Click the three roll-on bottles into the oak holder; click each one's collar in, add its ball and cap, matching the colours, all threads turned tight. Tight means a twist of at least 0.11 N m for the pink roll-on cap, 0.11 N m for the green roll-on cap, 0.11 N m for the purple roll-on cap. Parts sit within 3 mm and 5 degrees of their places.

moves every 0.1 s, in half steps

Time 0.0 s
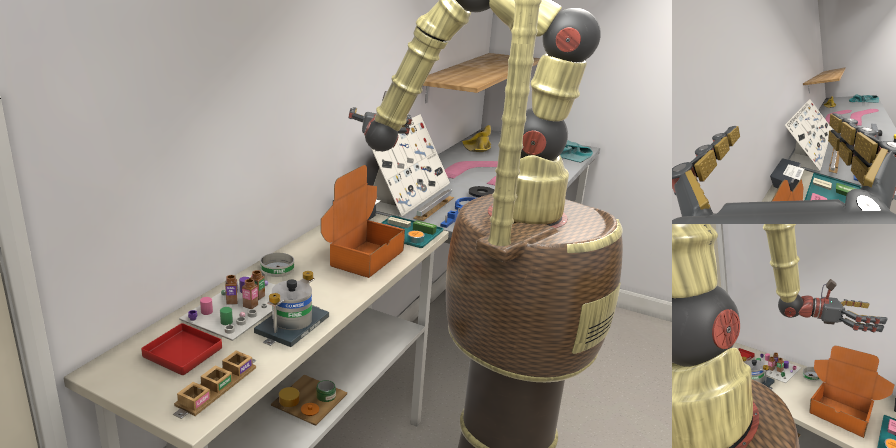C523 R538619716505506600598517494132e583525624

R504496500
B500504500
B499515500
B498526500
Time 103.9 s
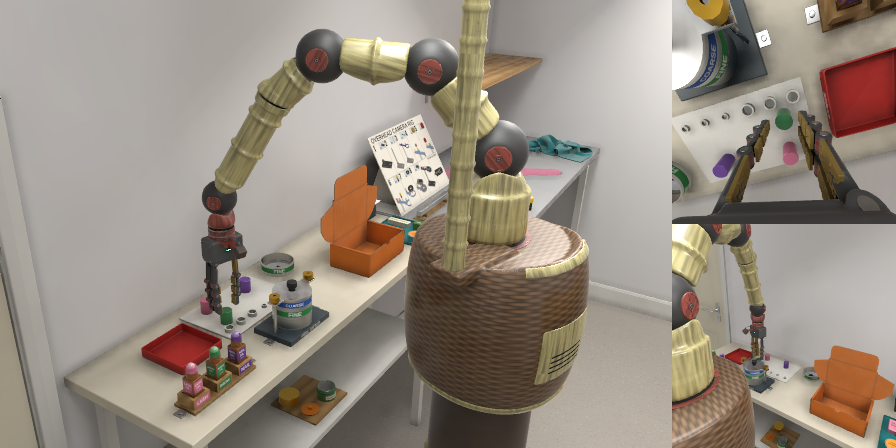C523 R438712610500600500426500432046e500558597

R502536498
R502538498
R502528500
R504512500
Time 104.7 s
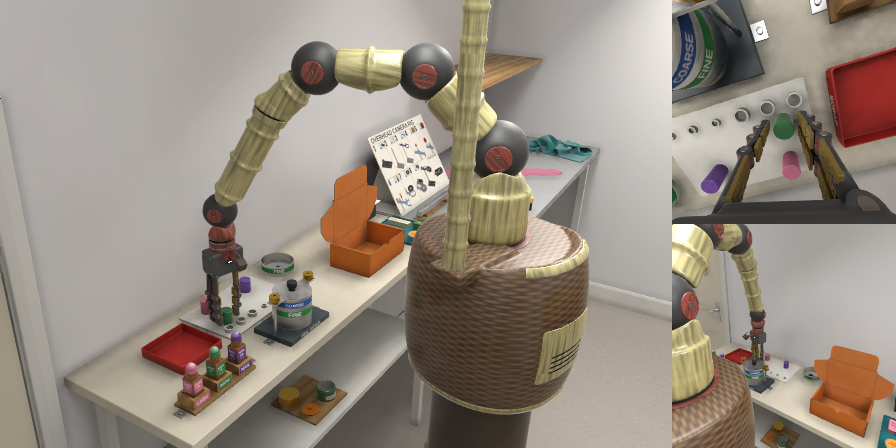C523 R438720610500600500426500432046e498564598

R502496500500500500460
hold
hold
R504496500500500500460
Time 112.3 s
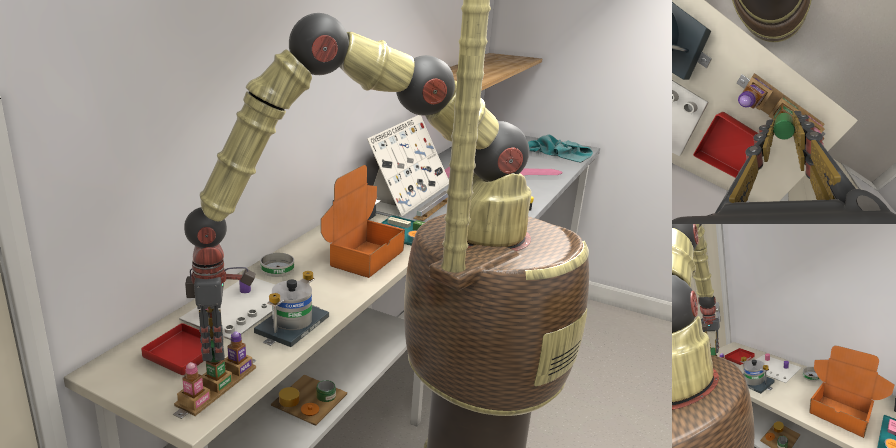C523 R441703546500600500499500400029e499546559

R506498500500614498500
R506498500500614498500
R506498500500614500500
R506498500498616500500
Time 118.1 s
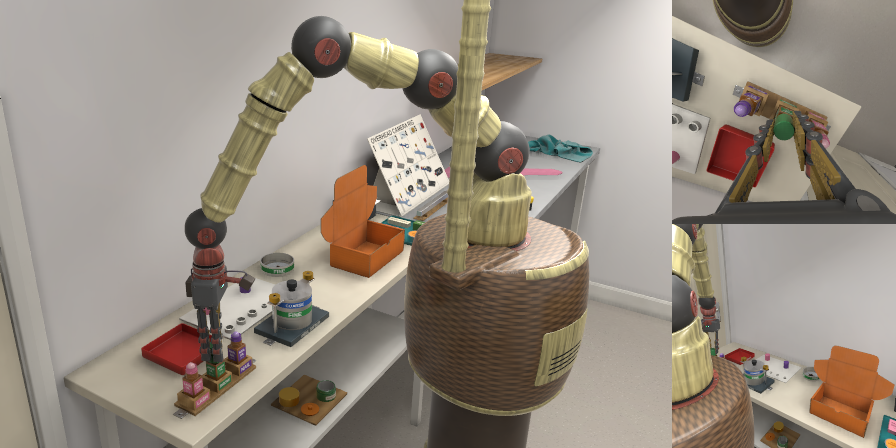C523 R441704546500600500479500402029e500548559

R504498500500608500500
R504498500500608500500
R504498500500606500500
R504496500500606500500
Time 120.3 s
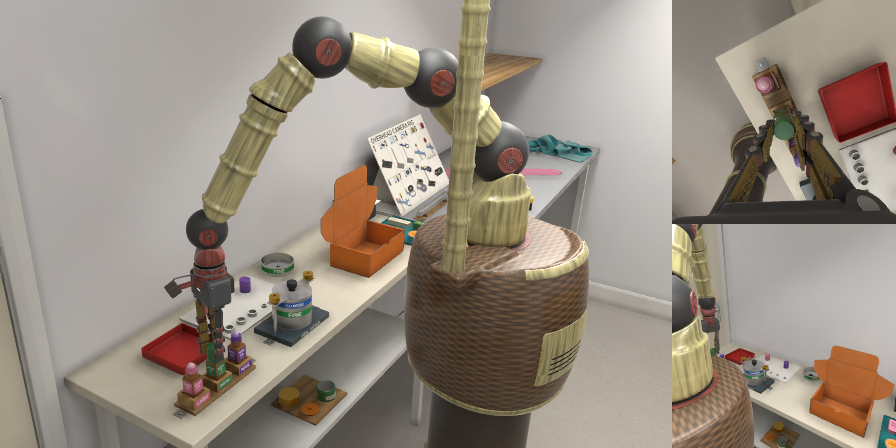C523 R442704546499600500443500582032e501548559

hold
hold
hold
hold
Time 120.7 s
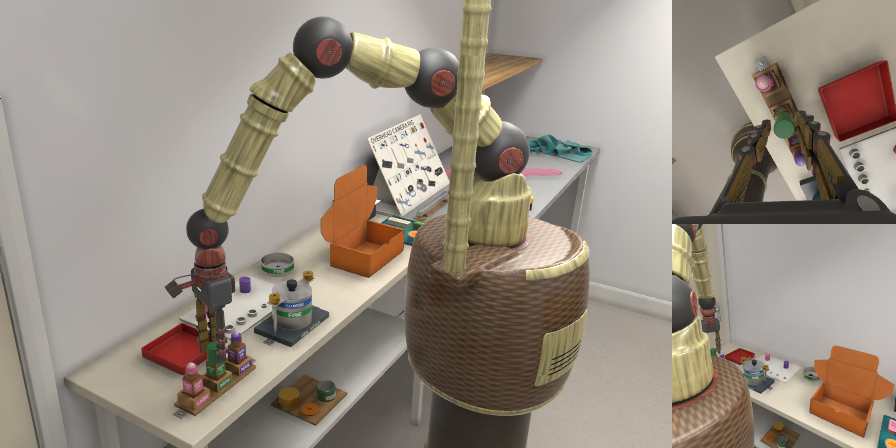C523 R442704546500600500443500582043e501548559

R502492500
R502468502500498500500
R502446506498494504500
R497450518492482512500
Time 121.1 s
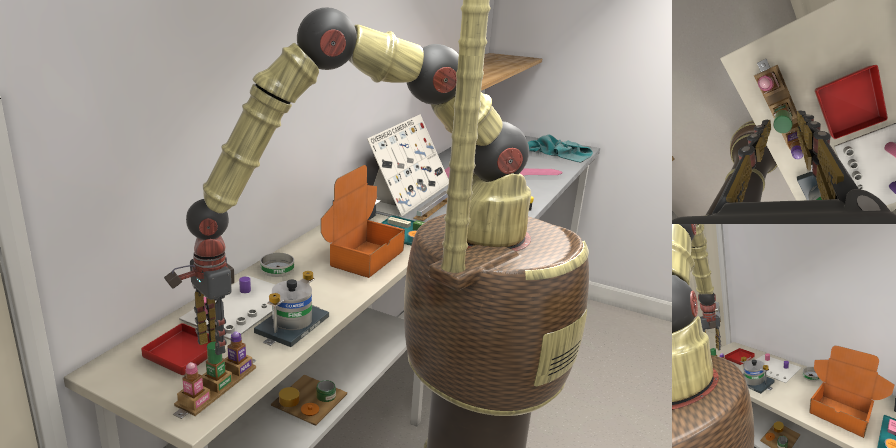C523 R441697547498600499441500580043e503544560

R497472530487470518500
R493488538485464523500
R489490538485464525500
R489496536487466524500
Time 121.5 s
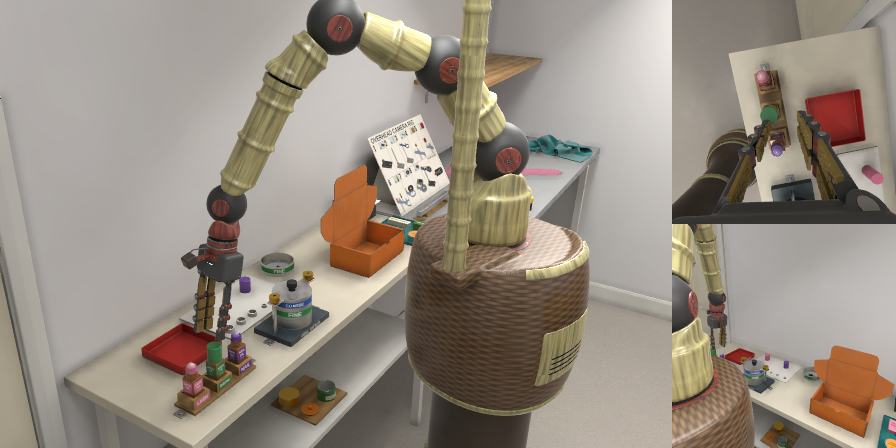C523 R440695553485598488425497566043e507539569

R493500536489466526500
R495502536491466526500
R493502538493464530503
R490502546497458534500
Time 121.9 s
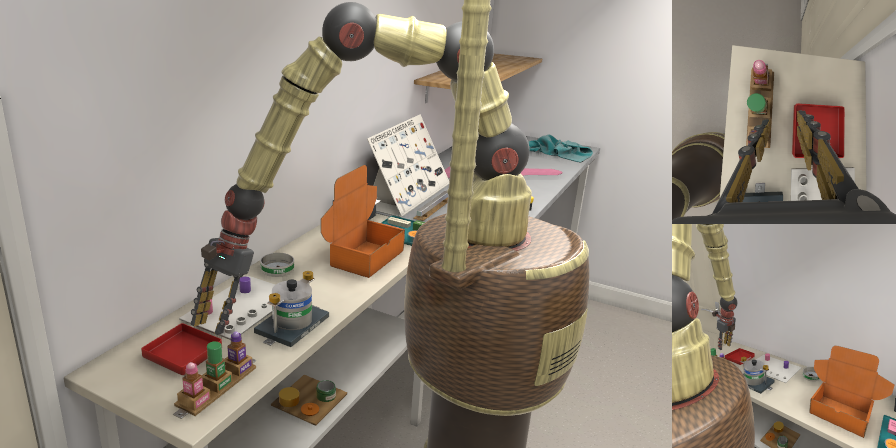C523 R437696562470592475412483544043e514543578

R490506552499452538500
R486506563505446540500
R483510575516438543503
R479510585528434543500
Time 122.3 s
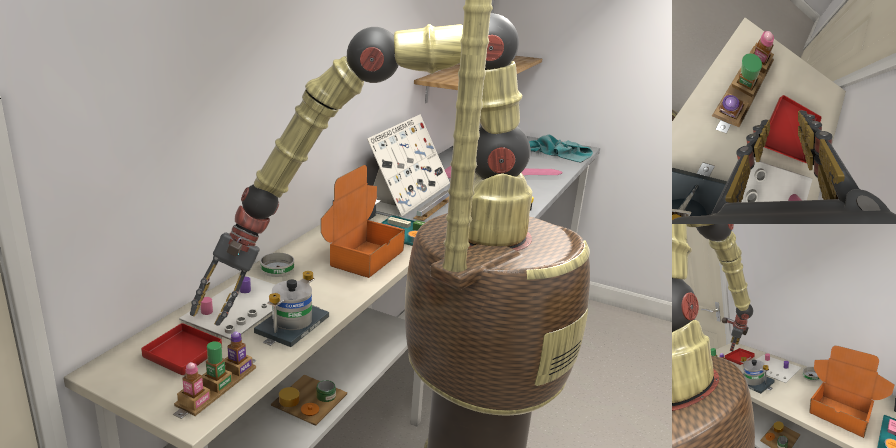C523 R434698574458584466409460512046e526556588

R481512587537432541500
R481510587545432534500
R481512589549432526500
R481510587551432516500
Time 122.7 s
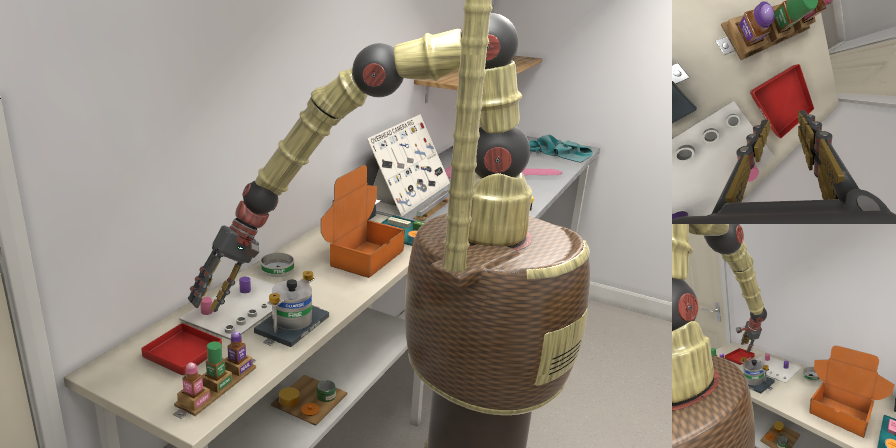C523 R429702594455584470433445450046e529565596

R483512585552432504500
R483510581552434490500
R485508573549436480500
R486508569545438472500
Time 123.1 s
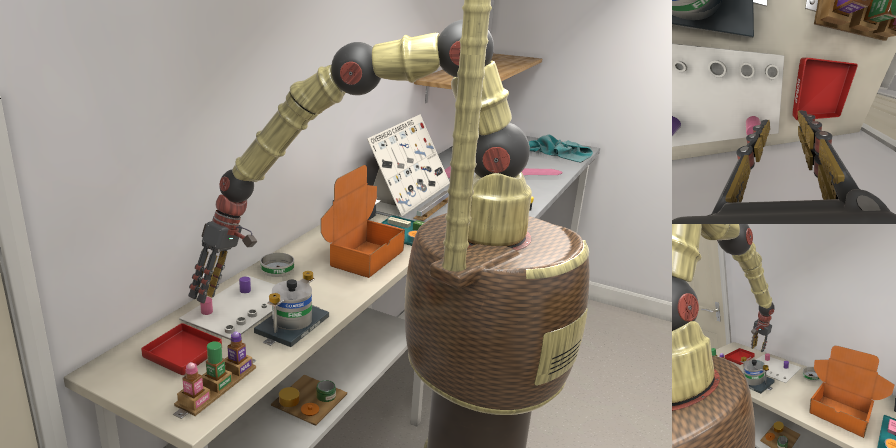C523 R425705610473595482464473411046e518565601

R490510566543438466500
R492516562537444465500
R496526546525460473500
R499532526515478483500
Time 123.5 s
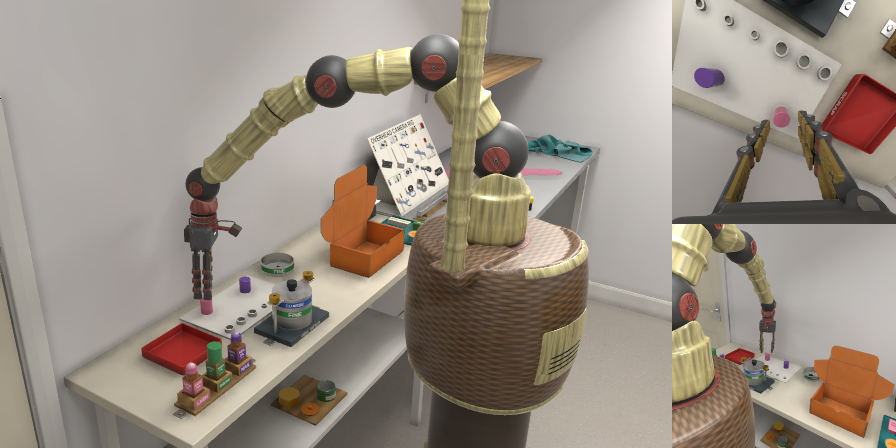C523 R423710622498600498494498400046e506572602

R502518510
hold
R504494498
R506498498500500500500
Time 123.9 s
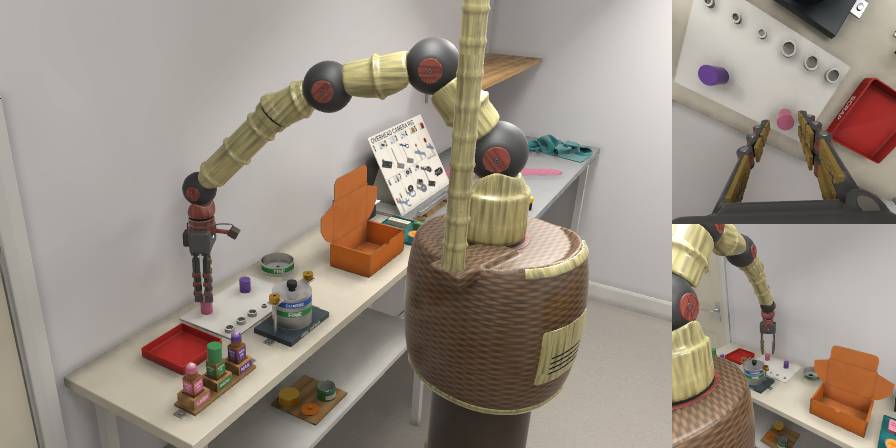C523 R424711623499600500496500400046e504575602

hold
hold
R502496498
hold
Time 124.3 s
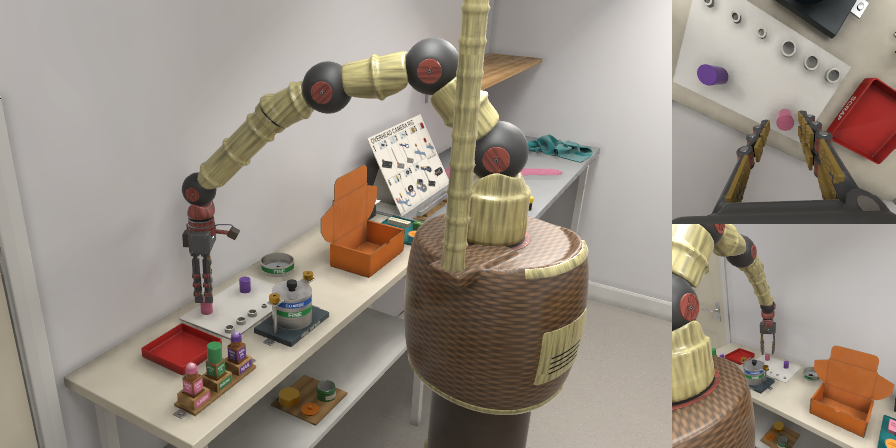C523 R423712622500600500496500400046e503575602

hold
R504494498
hold
R502496498
hold
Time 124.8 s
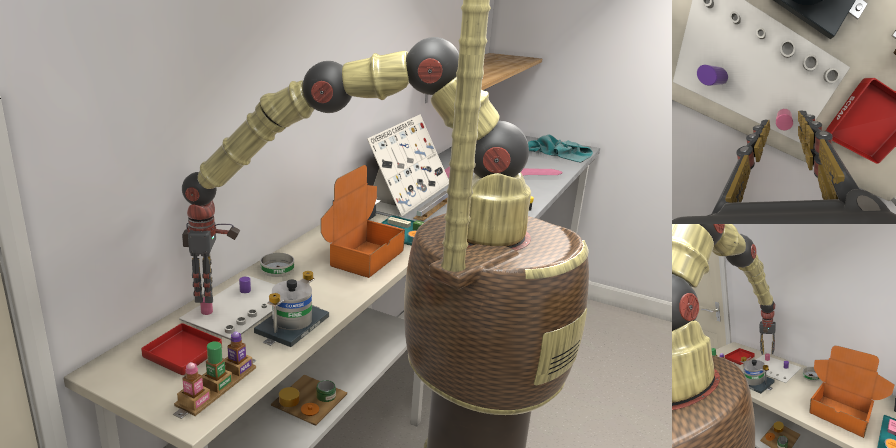C523 R423711622499600500496500400046e503575602

hold
R502512500500498500500
R500530498
R502540498
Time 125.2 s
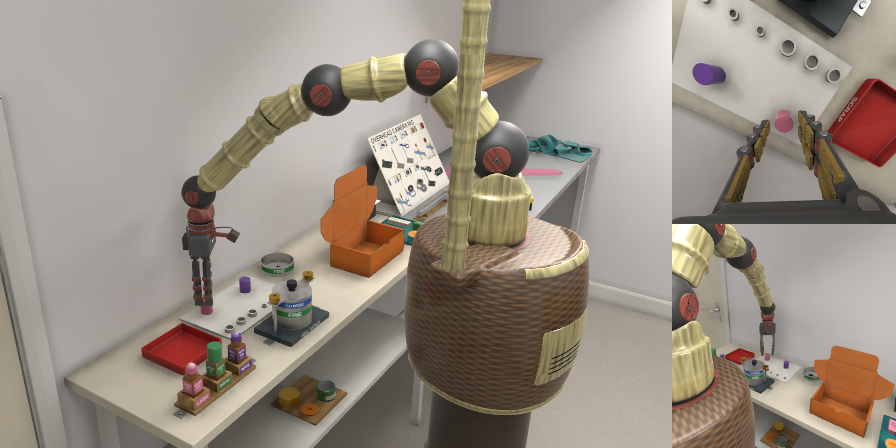C523 R423715622500600500497500400046e502578602

R500532500
R502518500
hold
hold
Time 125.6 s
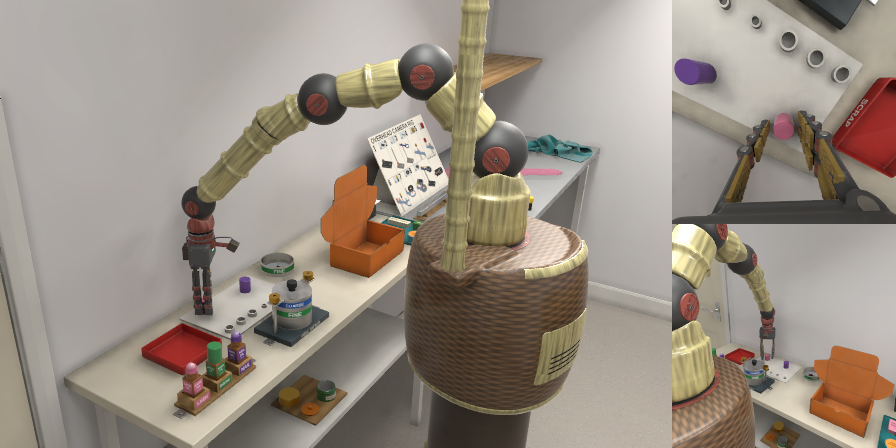C523 R423720622500600500497500400046e501582602

R502494500500500500460
R502496500500500500460
R502496500500500500460
hold
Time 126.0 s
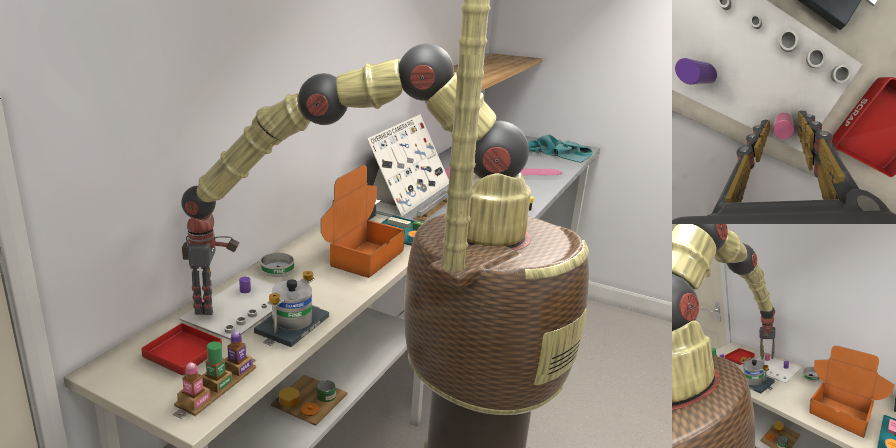C523 R423720622500600500497500400046e501582602

hold
R504496500500500500460
R504496500500500500465
hold
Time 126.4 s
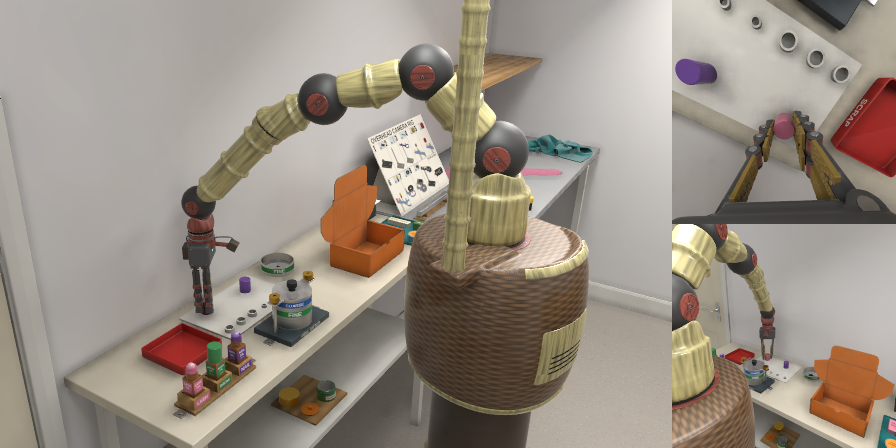C523 R423720622500600500497500400030e501582602

hold
hold
hold
hold
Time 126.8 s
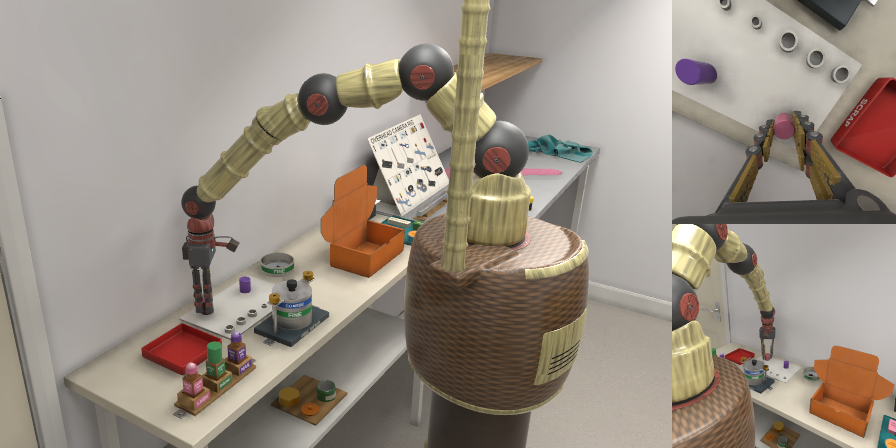C523 R423720622500600500497500400029e501582602

hold
hold
R502496502
hold
hold
R504496500
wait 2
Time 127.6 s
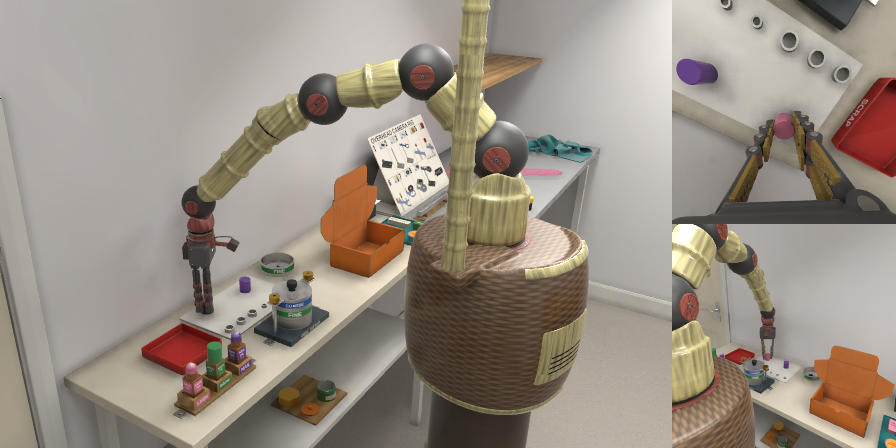C523 R423720622500600500497500400029e501582602

R504474500
R504448498502496502500
R503426480512478510500e523452471
R506426454525456517500
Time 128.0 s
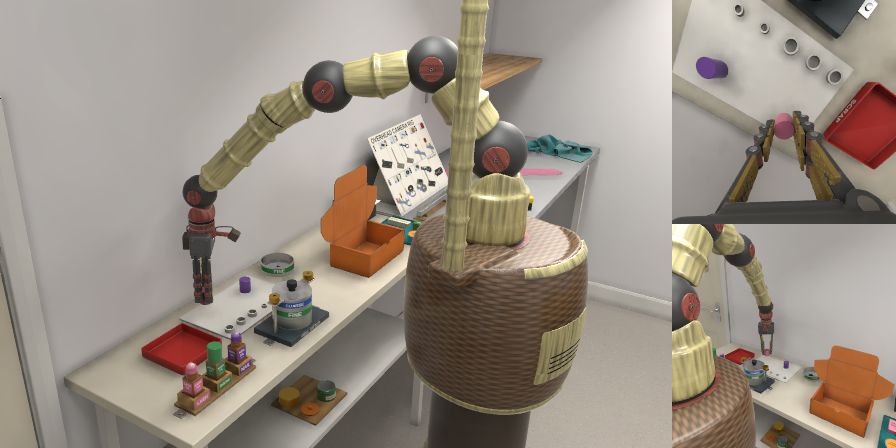C523 R423712621497600502503503400029e504574600

R510442436537440521500
R510462430543434520500
R509480428547432516500
R505482426548430512500
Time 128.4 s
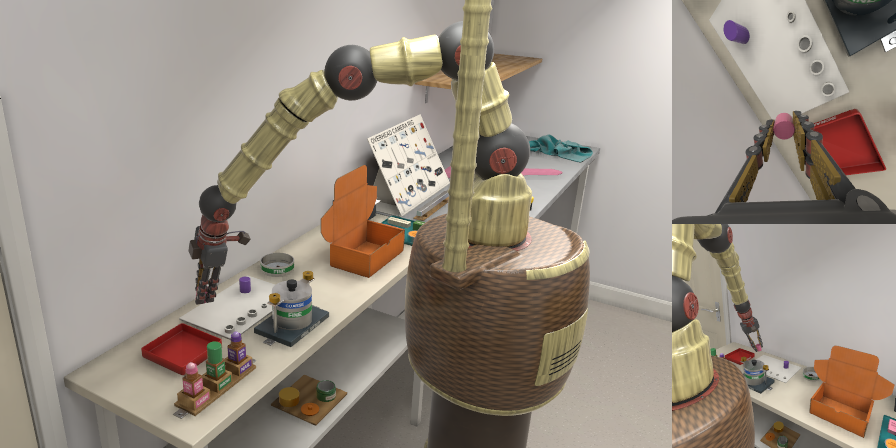C523 R424703606475593528547537420029e515564585

R507478422548428504500
R509476420546428498500
R511474418544428490500
R511476414541426485500
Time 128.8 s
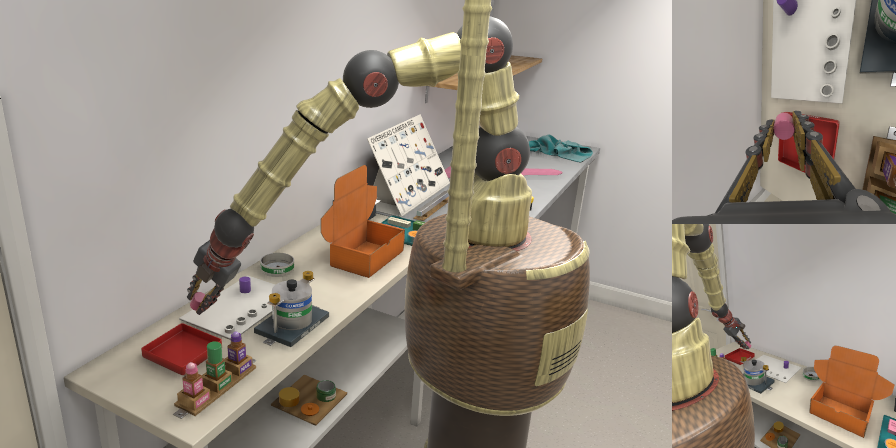C523 R426699589460583539579553468029e524565572

R511476412537426477500
R511476412533426473500e501480460
R511474412529426471500
R513476411527426469500
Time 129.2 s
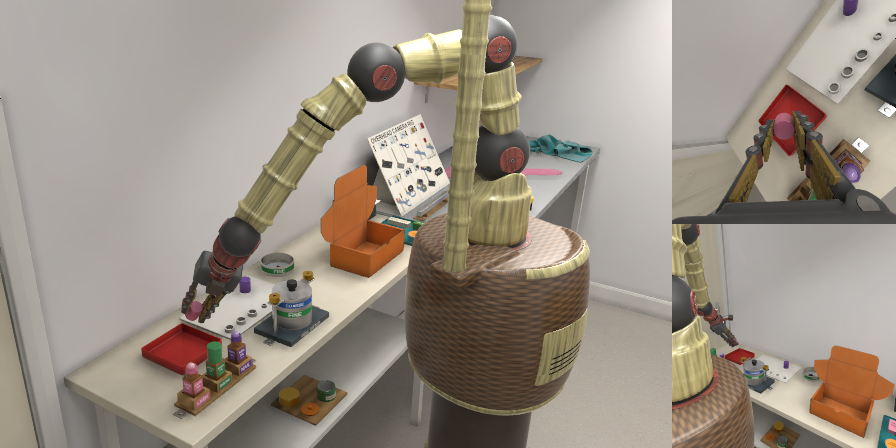C523 R427695570455582536589537525029e526560563

R513476411523426465500
R513478413519428459500
R511480422511432458500
R512482430505438460500
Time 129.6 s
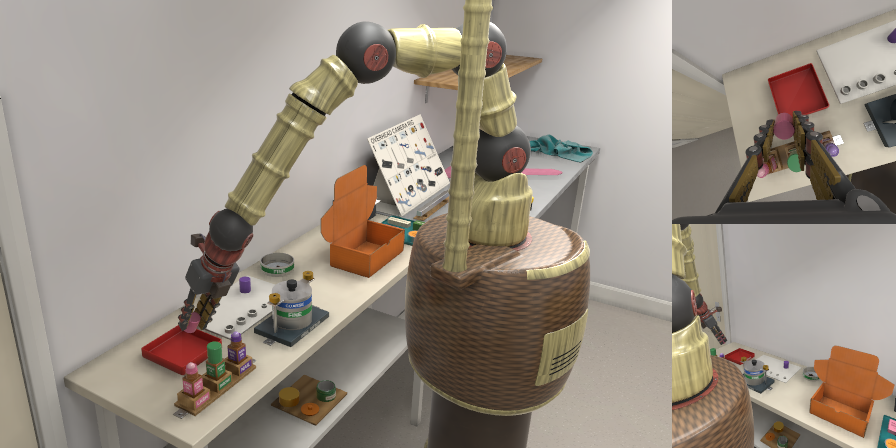C523 R429691553464590526571509570029e520550556

R510482438499444462500
R510482444497448462500
R510484446493450462500
R510490446489450462500
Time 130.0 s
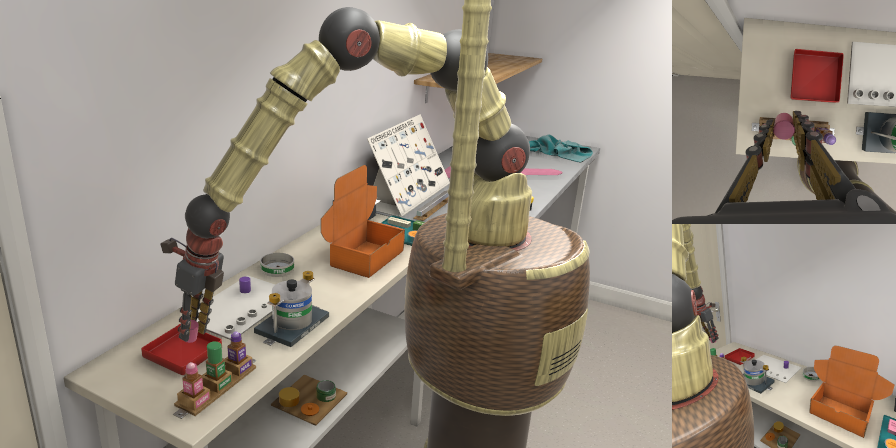C523 R431689541482597513541495591029e513543554

R510498442485446463500
R510510446483448467500
R507528462485464479500
R505538480492482488500
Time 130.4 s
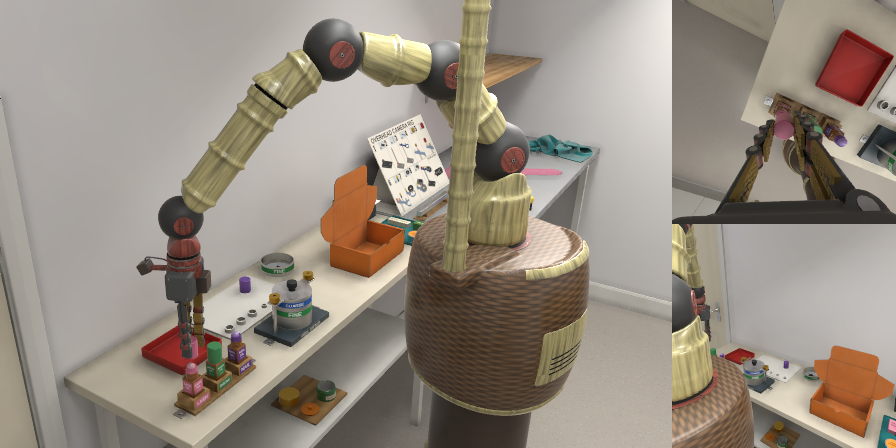C523 R432693532499600501511499599029e506548553

R504526494496494496500
hold
hold
hold
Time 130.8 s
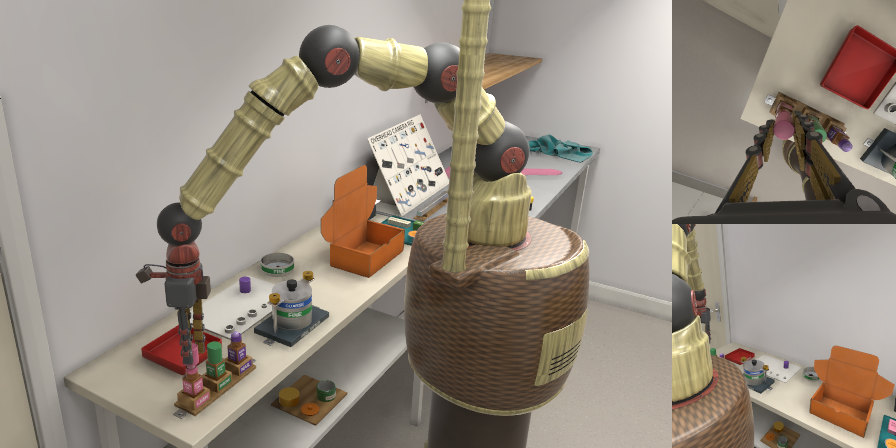C523 R432695531500600500509500600029e504551553

R504502502
R504506502
R504514502
R504518500500500500500
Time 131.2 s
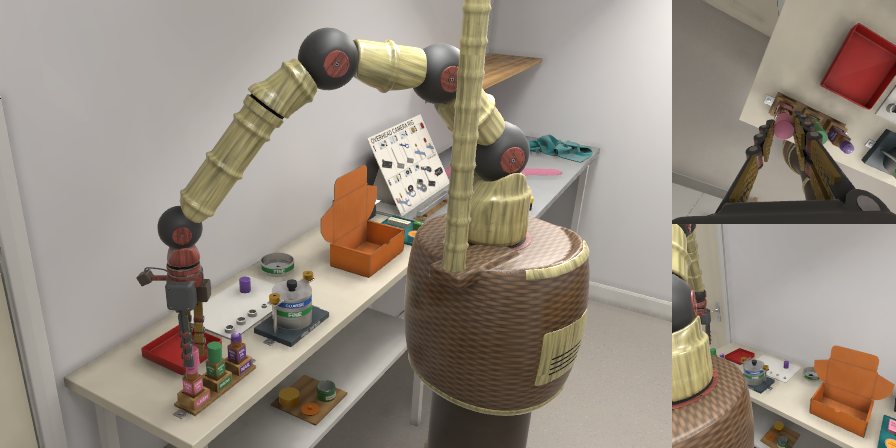C523 R432697532500600500509500600029e503552553

R504522500
R502520500
R504518500
R506520500
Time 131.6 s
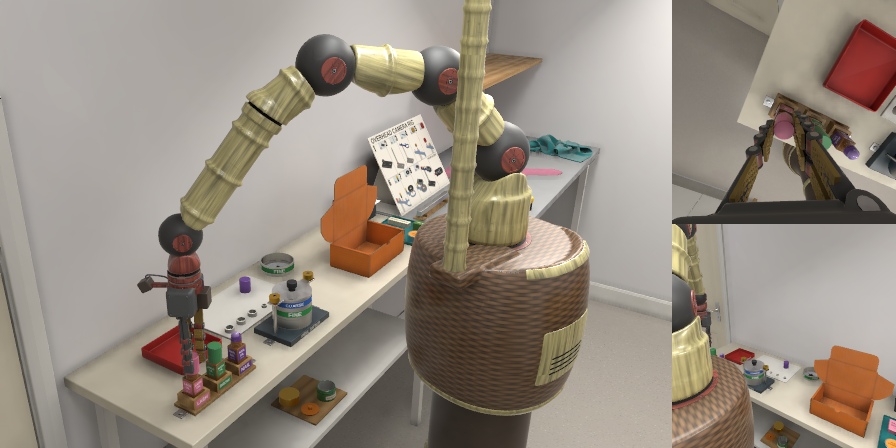C523 R432701532500600500509500600029e502555552

R506516500
hold
hold
R504504500
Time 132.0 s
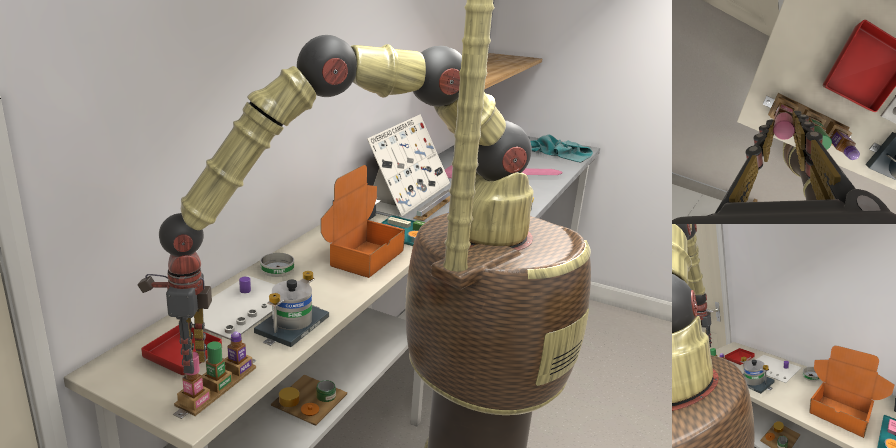C523 R432701532500600499509501600029e502555552

R504494500
R504490500
hold
R506492500
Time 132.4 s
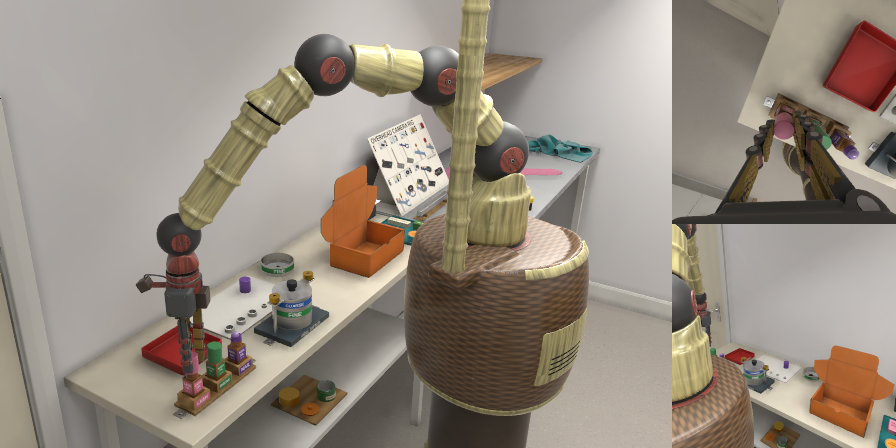C523 R432700531500600500509500600029e502554552

hold
R504502500
R504506500
R504512500
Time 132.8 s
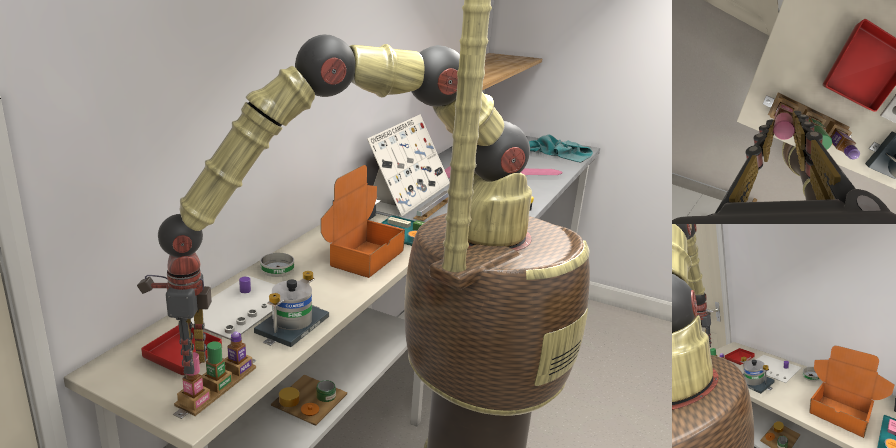C523 R432701531500600500509500600029e502555552

R504514500
R504508500
hold
hold
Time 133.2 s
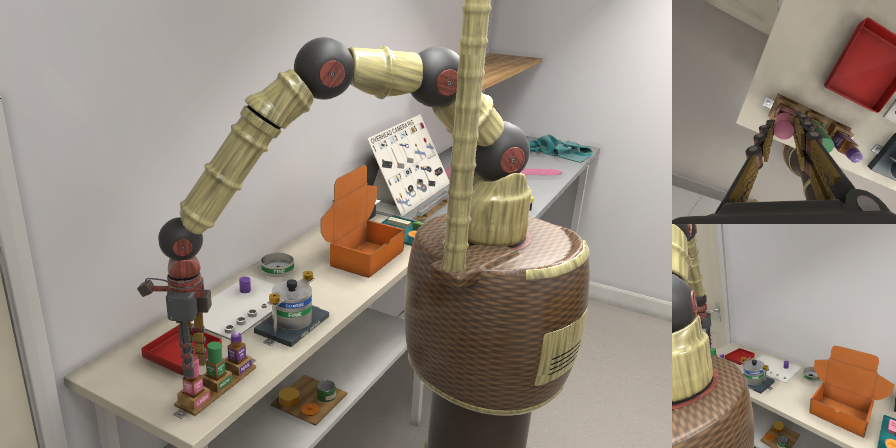C523 R432702531500600500509500600029e502556552

R504502500500544500500
R504502500500588500500
R504502500500612498500
R504502500500614498500
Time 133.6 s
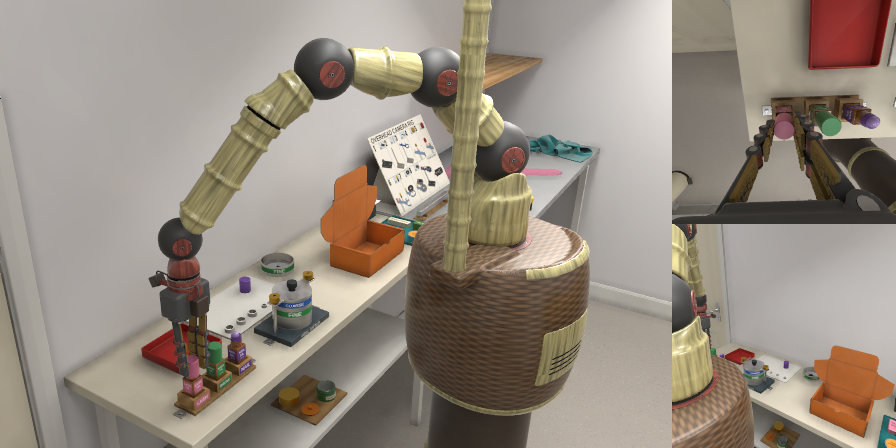C523 R432703531500600500555500584029e501556552

R504502500500616500500
R506502500500616500500
R504502500500616498500
R504502500500614498500
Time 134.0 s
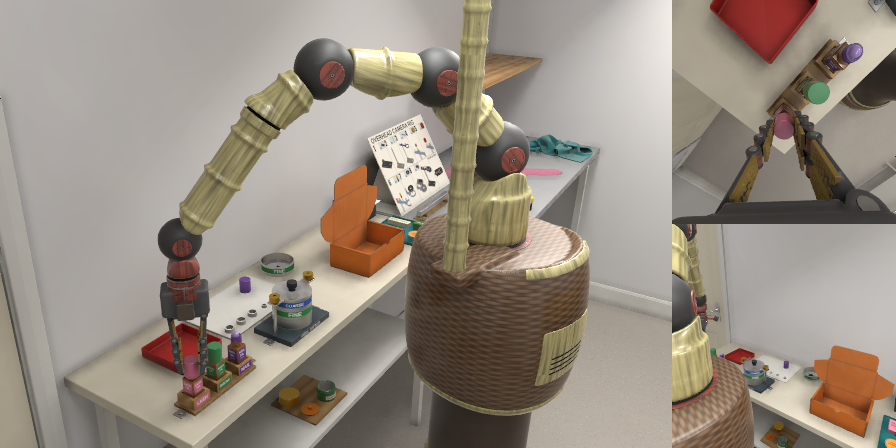C523 R432703531500600500600500509029e501556552

R506502500500614498500
R506500500500614500500
R506500502498616500500
R506500502498616498500
